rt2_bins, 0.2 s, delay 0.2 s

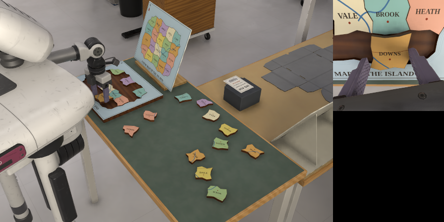R 615 281 40, 0 0 -100, -2 -100 0, 63. Base. Camera -172 -760 973, 59 51 -62, 65 -76 -1

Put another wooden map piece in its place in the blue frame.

0 128 128 125 128 128 128 131 128 128 128
